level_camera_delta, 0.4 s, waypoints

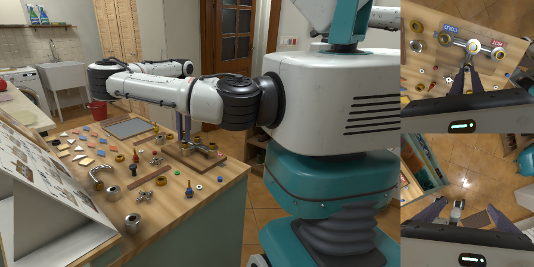R 456 221 852, 0 100 0, 98 0 18, 128. L -70 383 785, -3 100 -6, 93 0 -36, 19. Base. Camera 481, -1 42 91, 100 2 0

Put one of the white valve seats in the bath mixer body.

R500500500 L502508500500500500492 B500500500
